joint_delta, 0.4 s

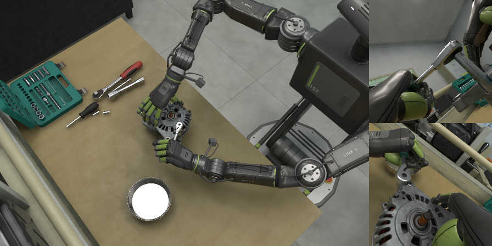R joints 80 79 -84 110 68 -46 35, 505 -356 850, 11 11 -99, 99 8 12, 96, tips 21 -30 115, 28 106 123, -1 110 124, -24 113 116, -39 123 84. L joints 67 -11 -89 39 66 28 -1, 629 -263 883, 58 -72 -38, -15 36 -92, 0, tips 25 -67 106, 21 -45 62, 6 -40 64, -9 -36 58, -17 -34 50. Torso joints 298. Camera 855 181 1968, -30 -37 -88, -76 65 -1

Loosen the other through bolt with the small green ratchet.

R493503498511467496553500t495520509i503486503m501487502r498486503l500500500 L472501561519527474389500t501483485i499505499m500500500r498494502l501497500
